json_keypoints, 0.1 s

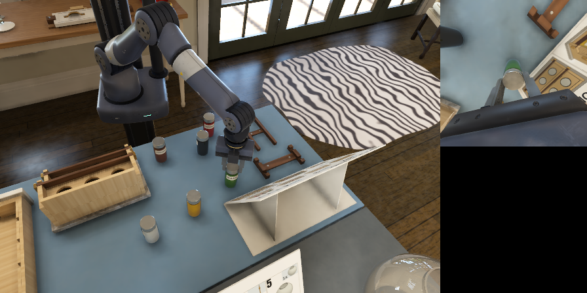R 543 355 101, 0 1 -100, 37 93 1, 42. Base. Camera 1051 166 820, -63 18 -75, 21 98 5
{"arm": {"points": [542.4, 353.3, 221.5, 531.4, 325.9, 101.1, 554.2, 383.8, 101.9]}, "base": [0.0, 0.0, 0.000]}

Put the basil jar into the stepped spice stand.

{"arm": {"points": [542.8, 353.3, 236.4, 533.2, 330.2, 116.1, 552.9, 379.1, 116.7]}, "base": [0.0, -0.1, 0.000]}
